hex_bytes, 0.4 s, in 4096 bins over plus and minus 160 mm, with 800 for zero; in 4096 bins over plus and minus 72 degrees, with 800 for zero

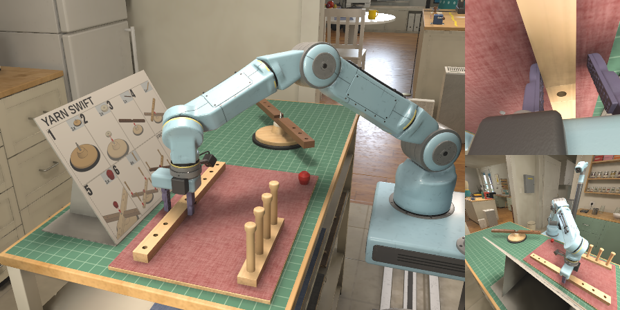R -111 527 910, 0 100 0, -95 0 33, 47. Base. Camera 551, -1 40 92, 100 2 0

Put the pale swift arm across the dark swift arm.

800800800800800800E44800800800
